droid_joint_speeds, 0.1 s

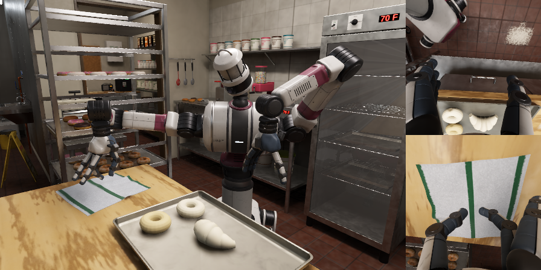R joints 150 84 66 108 -80 -105 56, 479 -478 976, -1 0 -100, 86 -51 -1, 20, tips 0 -20 145, 23 101 131, 0 18 146, -23 103 129. L joints 169 22 50 121 138 61 111, 450 90 999, 0 0 -100, 71 70 0, 126, tips 0 76 145, 23 -74 147, 0 -74 147, -23 -74 147. Torso joints 113. Camera 1336 -10 1350, -96 -13 -24, -13 99 0

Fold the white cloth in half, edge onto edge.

[-0.02, -0.06, -0.02, -0.13, -0.01, 0.03, -0.11, 0.84, 0.000, 0.000, 0.000, 0.000, 0.000, 0.000, 0.000, 0.000, 0.000, 0.000, 0.000, 0.000, -0.01, 0.00, 0.00, -0.01, 0.00, 0.00, 0.00, 0.00, 0.000, 0.000, 0.000, 0.000, 0.000, 0.000, 0.000, 0.000, 0.000, 0.000, 0.000, 0.000, 0.000]
